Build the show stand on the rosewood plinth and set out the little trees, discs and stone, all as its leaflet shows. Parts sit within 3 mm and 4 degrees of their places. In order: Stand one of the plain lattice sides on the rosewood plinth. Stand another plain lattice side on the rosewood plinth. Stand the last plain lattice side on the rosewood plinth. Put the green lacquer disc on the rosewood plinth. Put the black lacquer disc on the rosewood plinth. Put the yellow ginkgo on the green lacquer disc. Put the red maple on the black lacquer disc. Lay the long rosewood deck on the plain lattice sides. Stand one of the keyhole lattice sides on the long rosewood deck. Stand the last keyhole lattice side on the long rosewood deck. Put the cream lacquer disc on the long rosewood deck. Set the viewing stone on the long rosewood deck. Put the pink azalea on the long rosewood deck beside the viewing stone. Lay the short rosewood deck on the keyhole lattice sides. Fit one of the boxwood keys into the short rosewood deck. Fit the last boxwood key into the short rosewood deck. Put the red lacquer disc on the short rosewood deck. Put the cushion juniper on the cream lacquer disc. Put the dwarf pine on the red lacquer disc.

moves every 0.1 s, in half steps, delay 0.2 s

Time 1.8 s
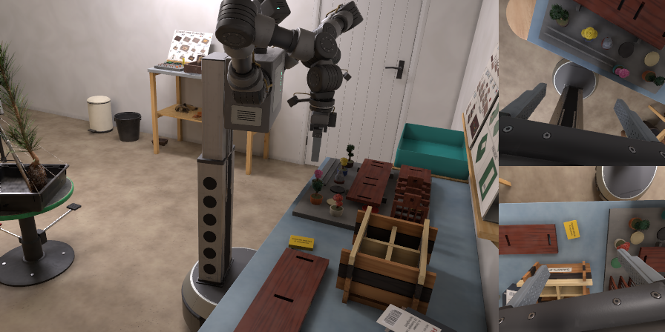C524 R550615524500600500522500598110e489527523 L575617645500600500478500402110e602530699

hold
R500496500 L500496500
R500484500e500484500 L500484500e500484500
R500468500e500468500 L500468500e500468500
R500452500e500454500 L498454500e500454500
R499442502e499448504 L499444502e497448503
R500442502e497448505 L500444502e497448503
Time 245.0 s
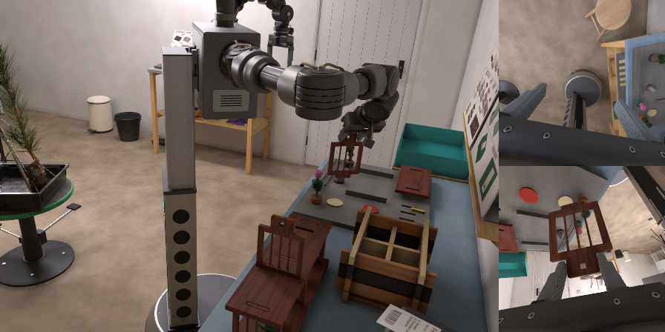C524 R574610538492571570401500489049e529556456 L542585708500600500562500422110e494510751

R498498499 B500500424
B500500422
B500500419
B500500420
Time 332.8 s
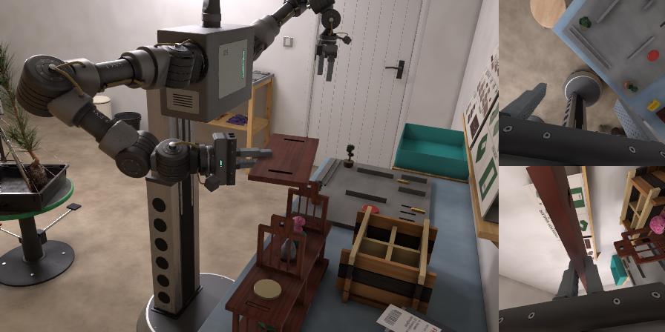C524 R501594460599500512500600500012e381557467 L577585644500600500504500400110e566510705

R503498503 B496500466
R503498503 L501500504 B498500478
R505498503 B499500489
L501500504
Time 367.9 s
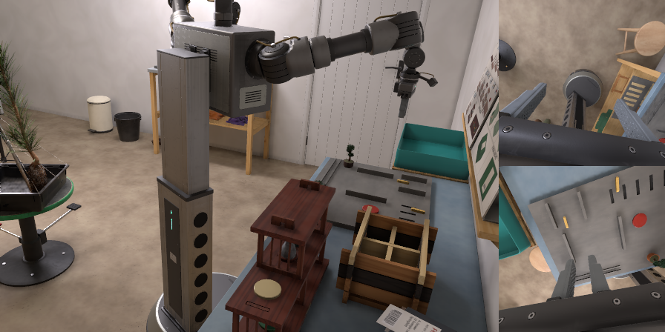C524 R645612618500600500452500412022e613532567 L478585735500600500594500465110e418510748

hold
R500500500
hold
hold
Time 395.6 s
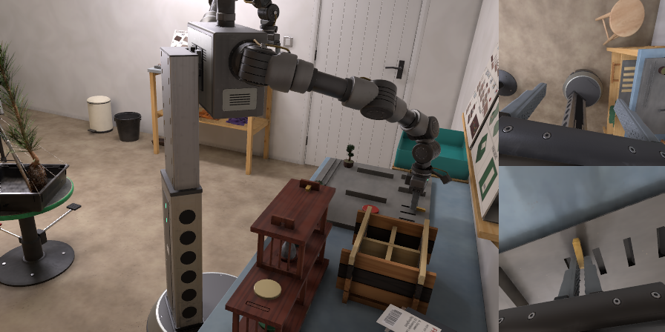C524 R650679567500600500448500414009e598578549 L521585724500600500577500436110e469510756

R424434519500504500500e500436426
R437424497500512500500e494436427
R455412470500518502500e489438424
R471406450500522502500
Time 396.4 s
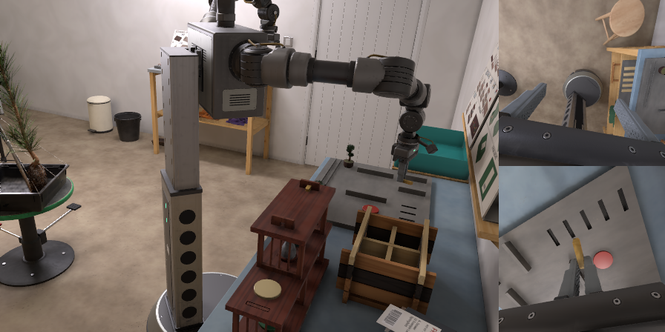C524 R632648560501600500434501425009e594555518 L521585723500600500577500436110e469510756

R473406443499524502500e463424445
R473410443500526502500e459432446
R473414445500524502500e459434455
R477428452500520502500e463450462
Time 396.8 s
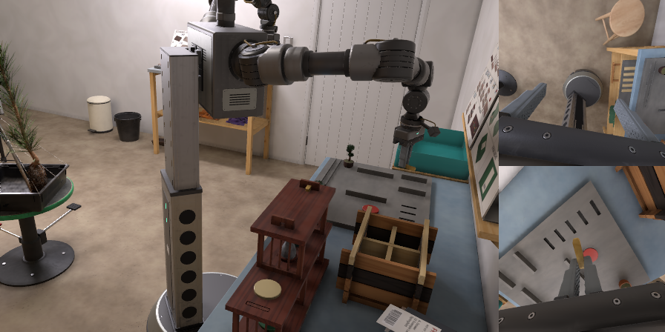C524 R626628548501600500421501438009e587542507 L521585724500600500576500436110e469510756

R481440459499516502500
R487460474499512502500
R494476485498508500500e487484489
R498490492500504500500e493488496
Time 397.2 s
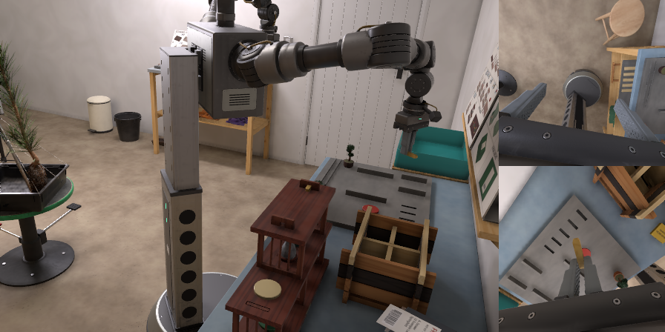C524 R622617541500600500415500447009e580534500 L521585723500600500577500436110e469510756

R499494496
hold
hold
hold
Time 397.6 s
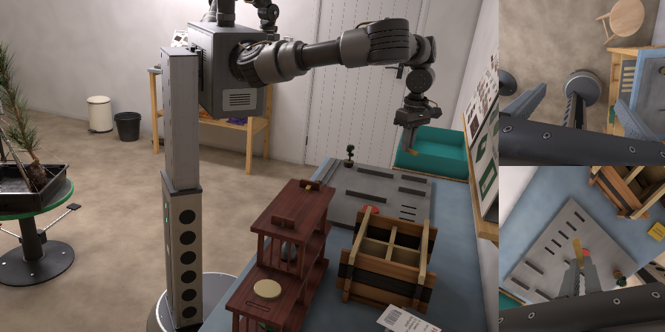C524 R622616540501600500415500447009e579533499 L521585723500600500577500436110e469510756

B500500498
B500500489
B500500476
L501500498 B500500462
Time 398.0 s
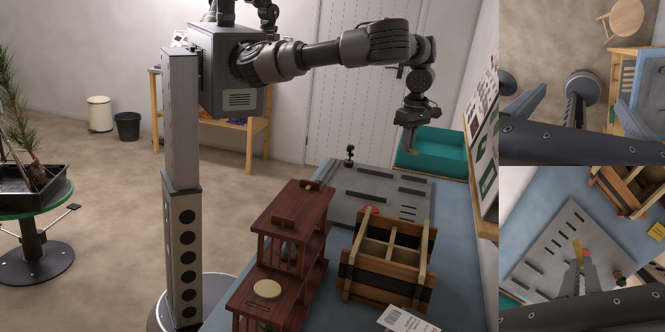C524 R622616539501600500414500448009e578533498 L522585723500600500576500435110e470510756

R500502494 L503498495 B500500451
R499502494 L503498495 B500500440
B500500432
R498500499 B500500426
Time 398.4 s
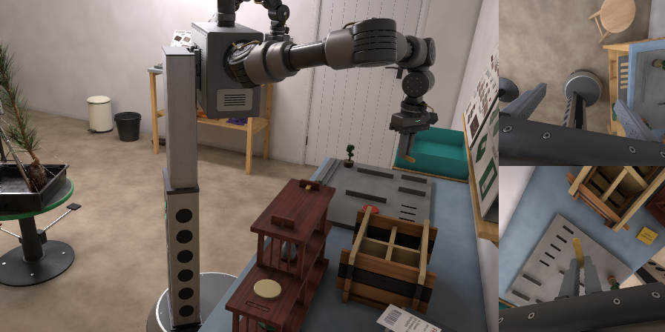C524 R611616519500600500408500460009e563533484 L537585715500600500567500425110e490510755

B500500422
R498498499 L500500500 B500500418
B500500418
R500500498 B500500421
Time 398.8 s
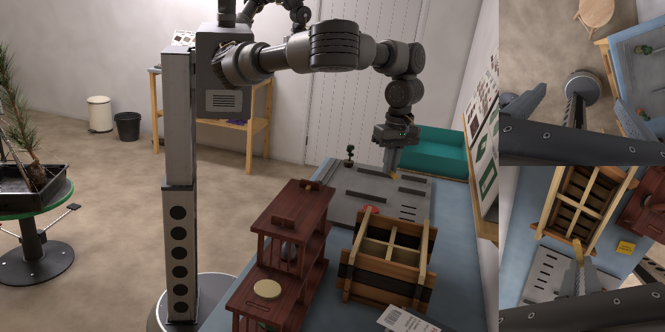C524 R584616486500600500401500484009e533533466 L561585694500600500546500411110e521510746

B500500426
B500500432
B500500440
R501498504 B500500450
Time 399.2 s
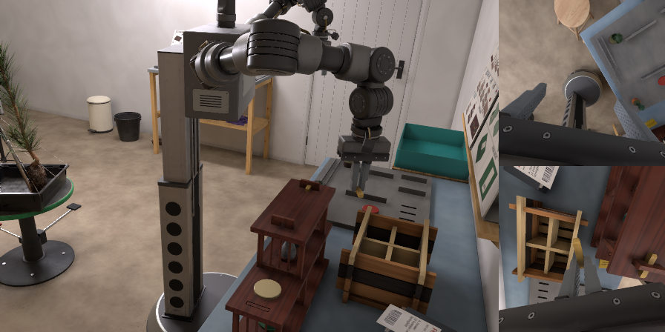C524 R560616466500600500400500502009e501533455 L575585675500600500529500404110e550510731

L499500502 B500500463
L499500502 B500500476
R503500503 L499500504 B500500488
L500500506
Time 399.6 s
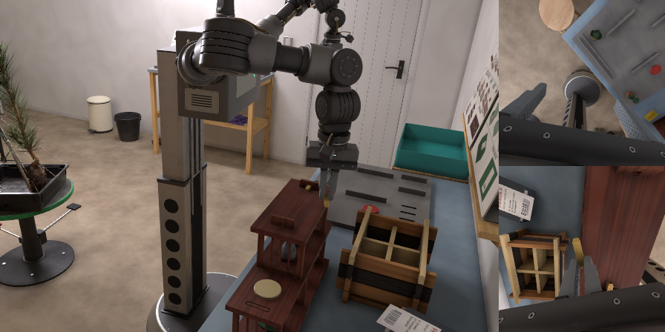C524 R543616456500600500401501514009e484533452 L582585662500600500518500402110e563510721

R503498503
hold
hold
hold
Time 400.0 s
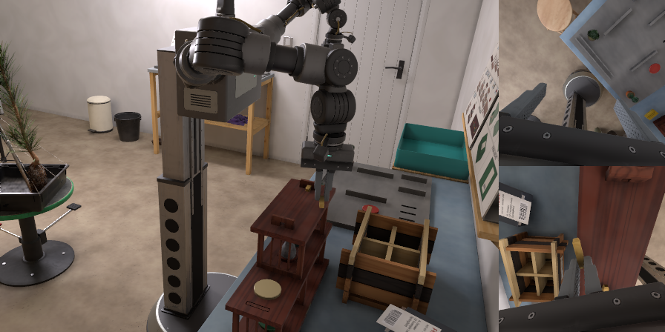C524 R542616456500600499401500515009e483533453 L583585662500600500517500401110e564510720

R492498494500504500500
R481492490500508500500
R464484482500516500500
R450478474500522500500e449486494
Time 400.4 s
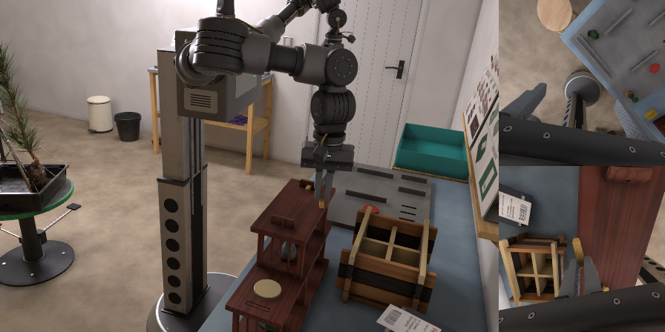C524 R541616455500600500401500517009e482533452 L583585662500600500517500401110e564510721

R435478465500528500500e438490493
R433484464500530502500
R443498469502526501500
R459510477500518502500
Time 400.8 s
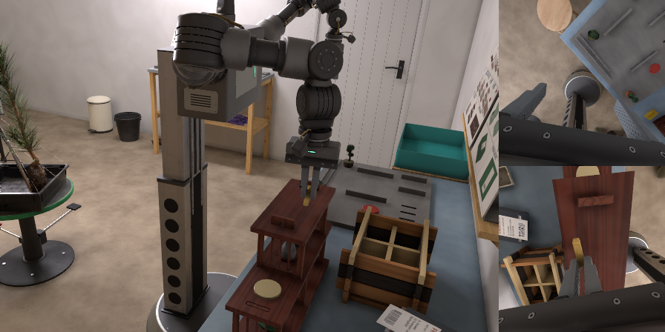C524 R530612449500600500406501534009e470532450 L582585662500600500517500401110e564510721

R478516487500510500500
R493516496
R500510500
hold
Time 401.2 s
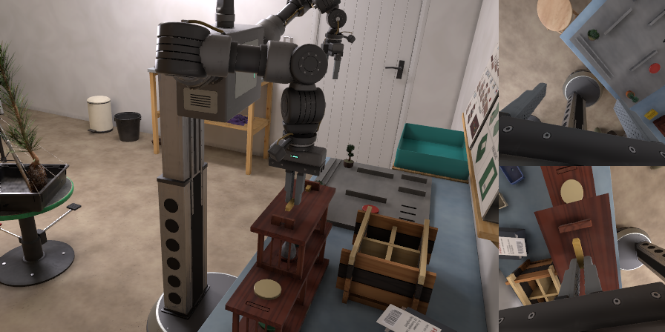C524 R524615446500600500409500542009e465536449 L582585662500600500517500401110e564510721

R500500500
hold
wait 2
R498510499
R496518499
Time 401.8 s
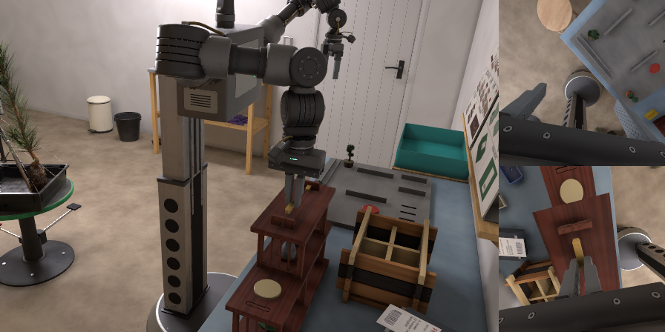C524 R524615446500600500409500542009e465536449 L582585662500600500517500401110e564510721

R495526497
R497526495
R496520493
R496512493
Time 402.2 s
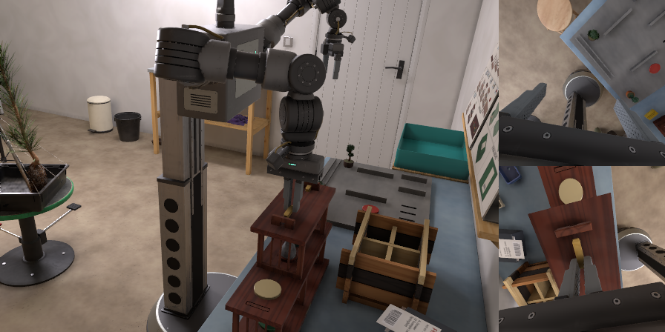C524 R523620445500600500409500542009e464538449 L582585662500600500517500401110e564510721

R497504495
R497502495
R497502497500502500500
hold
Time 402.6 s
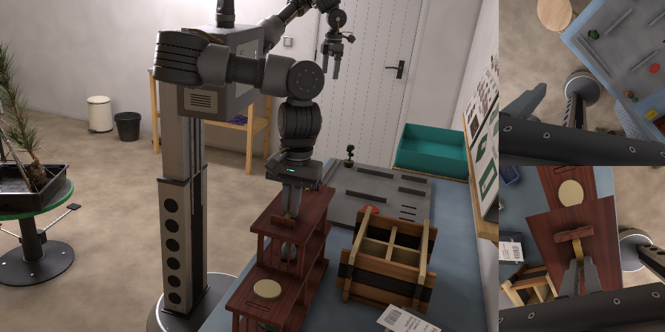C524 R523621444500600500409500542009e464539448 L582585662500600500517500401110e564510721

R500502498
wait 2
R500502500500500500510
R500502500500500500508
hold
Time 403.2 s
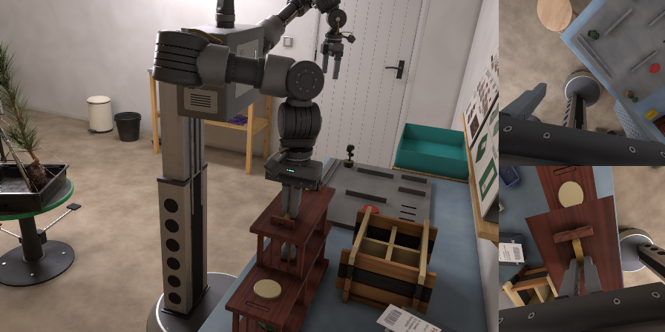C524 R523621444500600500409500542009e464539448 L582585662500600500517500401110e564510721

hold
hold
hold
hold
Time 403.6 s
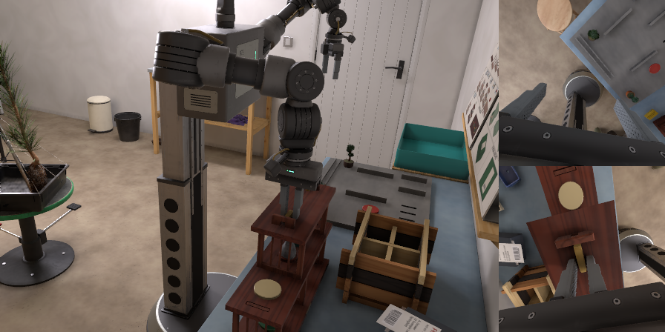C524 R523621444500600500409500542017e464539448 L582585662500600500517500401110e564510721

hold
hold
hold
hold
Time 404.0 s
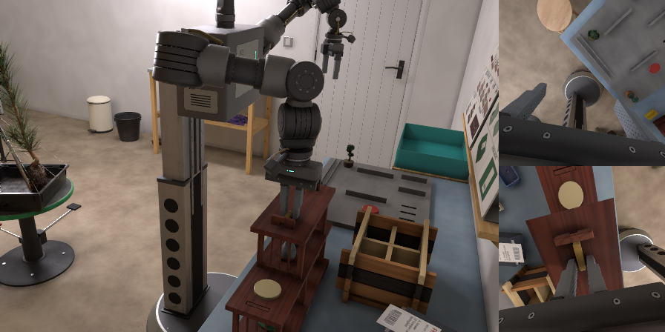C524 R523621444500600500409500542017e464539448 L582585662500600500517500401110e564510721

R501500506
R505498513
R510498522
R513498526
R510498522
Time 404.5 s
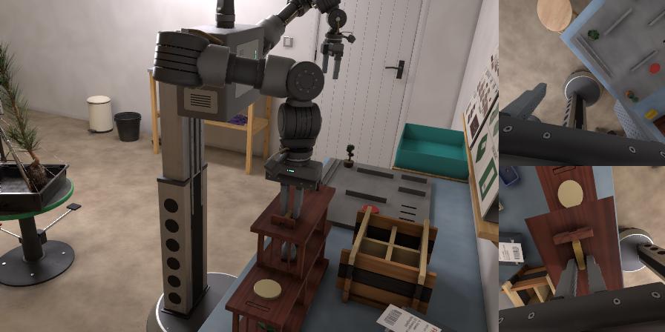C524 R523621446500600500409500542017e465539448 L582585662500600500517500401110e564510721

R508498515
hold
R500500502
hold
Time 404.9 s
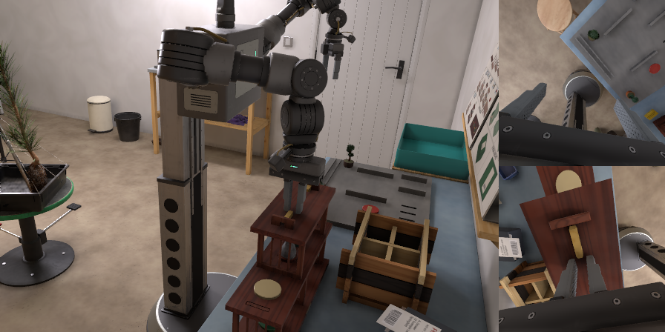C524 R525620449500600500409500542017e467538449 L583585662500600500517500401110e564510721

R498500500500500500483
hold
hold
hold
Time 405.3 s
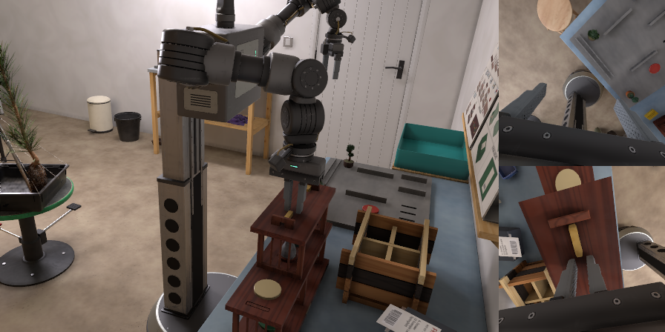C524 R525620449500600500409500542005e466538449 L582585662500600500517500401110e564510721

hold
R500500500
R500500498
R499500494
R495500489
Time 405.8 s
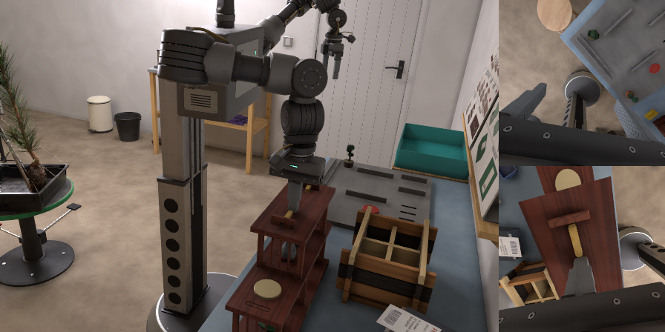C524 R525620449500600500409500542000e466538449 L582585662500600500517500401110e564510721

R492500485e496496501
R492500484
R491500482
R489500480
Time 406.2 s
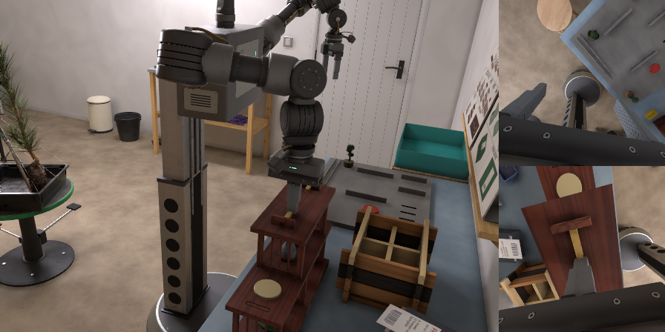C524 R524620446500600500409500542000e465538449 L582585662500600500517500401110e564510721

R488500478
R491500480
R494500485
R496500491
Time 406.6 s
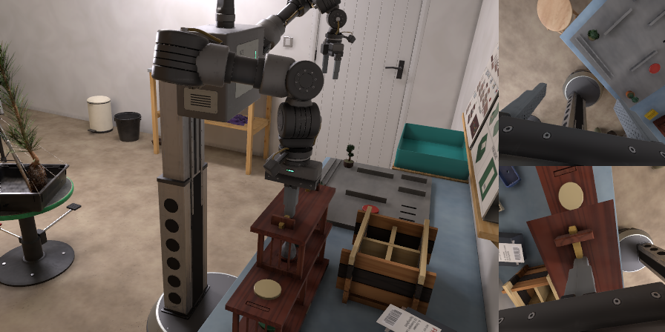C524 R522621442500600500409500542000e463539448 L582585662500600500517500401110e564510721

hold
R499500496
hold
hold
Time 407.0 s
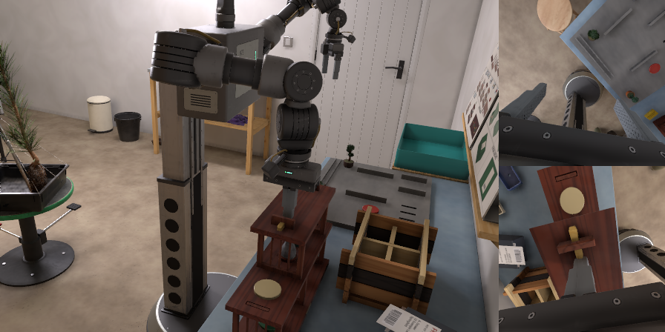C524 R521621441500600500409500542000e463539448 L582585662500600500517500401110e564510721

hold
R501490504
R505478511
R514460523500498500500
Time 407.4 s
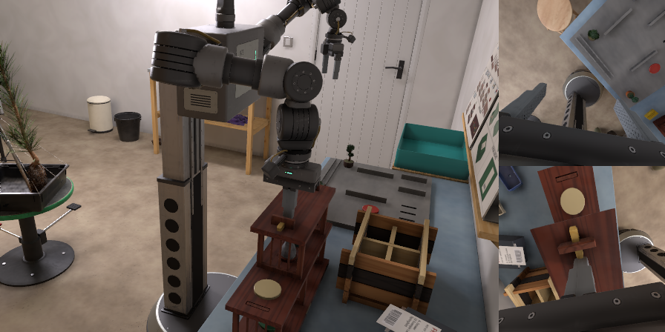C524 R522620442500600500409500542000e463539448 L582585662500600500517500401110e564510721

R527450534500496500540
R548456558500492500540
R564472579500492500540e562458517
R575482592500490502540
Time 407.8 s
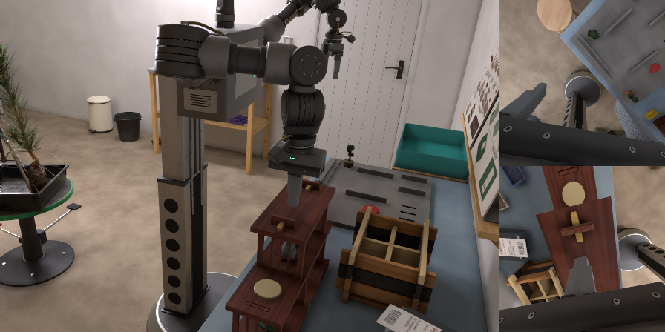C524 R528611450500600500408501539007e467534450 L582585662500600500517500401110e564510721

R577486592502490501540
R578492594502490500540
R573500591502490500531
R572508589500490500500e588482535
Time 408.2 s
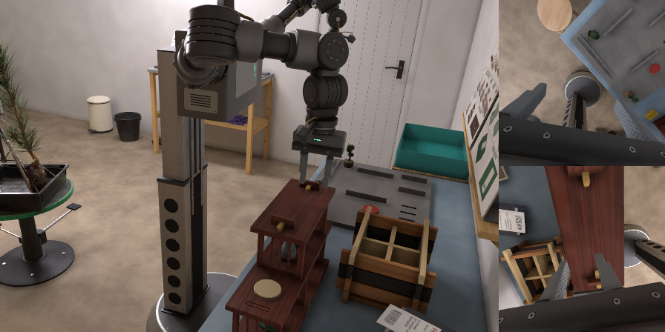C524 R543609468500600500406500533065e483527454 L583585662500600500517500401110e564510721

R569514585500492500500e586488538
R560524571501494498500e572498533
R547530556501494498500e558508524
R530526536e539512515
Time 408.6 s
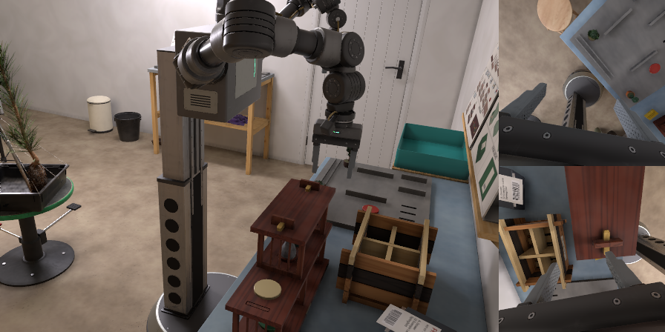C524 R554612482500600500404500528074e500525462 L583585662500600500517500401110e564510721

R516520521
hold
R500504502500498500500
hold
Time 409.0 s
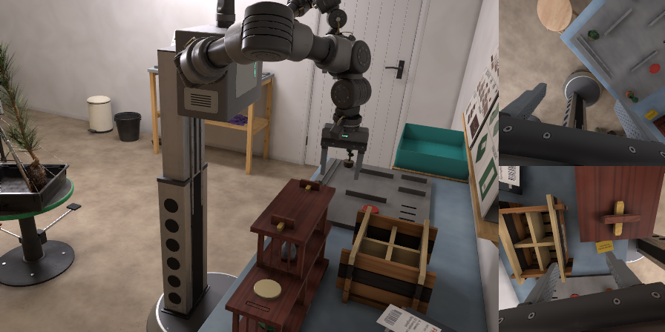C524 R559616487500600500404500527074e506527464 L582585662500600500517500401110e564510721

hold
hold
B500500503
B500500512
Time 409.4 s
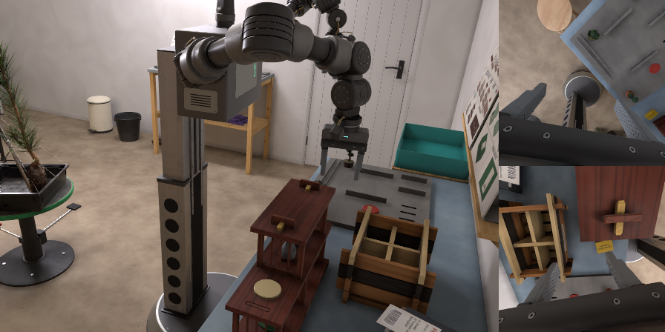C524 R559616488500600500403500526074e506527464 L583585662500600500517500401110e564510721

B500500526
R501498504 L499500504 B500500540
B500500552
B500500563
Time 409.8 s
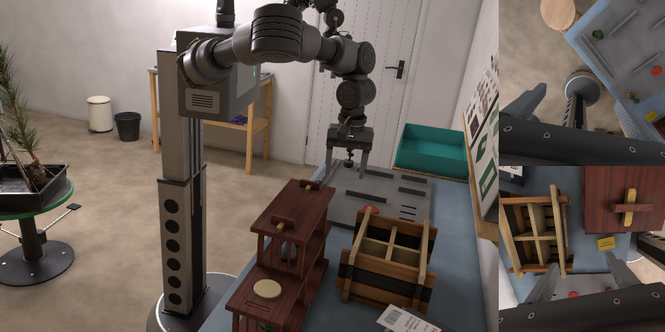C524 R568616495500600500402500518074e515527467 L578585671500600500525500403110e556510726

R501500504 B500500571
R500500502 L498500500 B500500577
B500500578
B500500580
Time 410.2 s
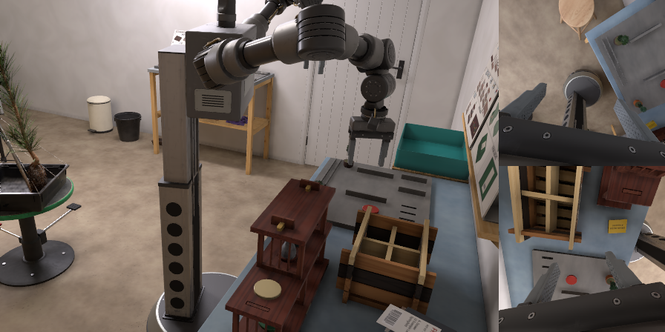C524 R589616519500600500400500498074e542527479 L563585692500600500544500410110e532510742

B500500577
L499500502 B500500571
B500500564
B500500555
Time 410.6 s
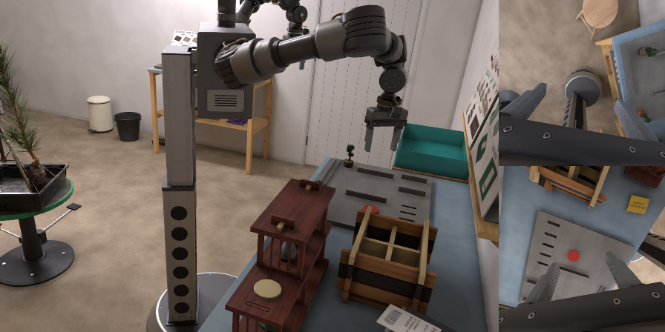C524 R604616544500600500402500479074e568527498 L545585709500600500561500420110e501510753

L501498496 B500500543
R501500496 B500500529
B500500516
R500500494 L503500495
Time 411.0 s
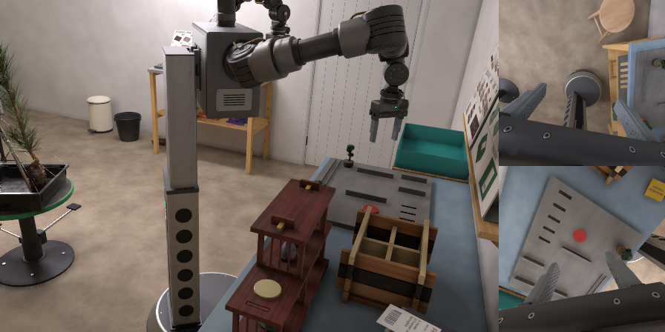C524 R612616563500600500406500465074e582527513 L530585719500600500571499429110e482510756

hold
hold
hold
L499500502
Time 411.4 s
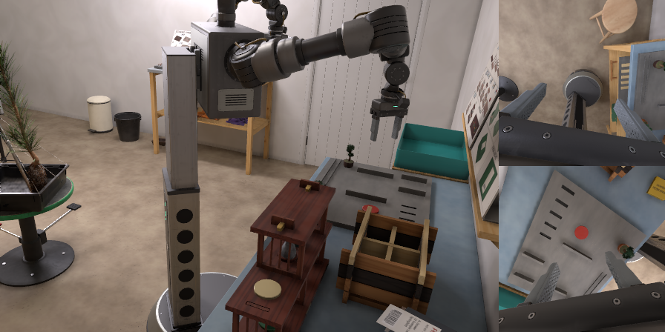C524 R612616563500600500406500465074e583527513 L530585719500600500571500430110e480510756

hold
hold
hold
R500502498
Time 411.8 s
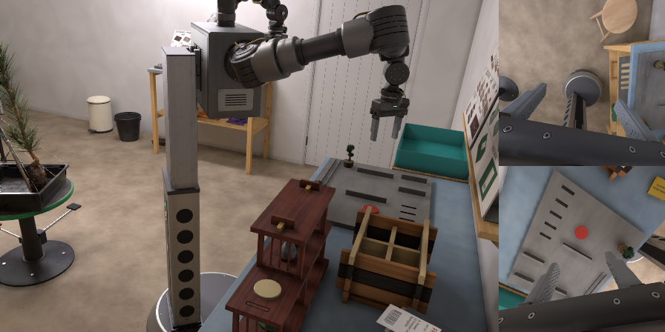C524 R612616563500600500406500465074e582527513 L530585719500600500571500430110e481510756

R500512500
R500528500
R500550502
R500568502
R500578502
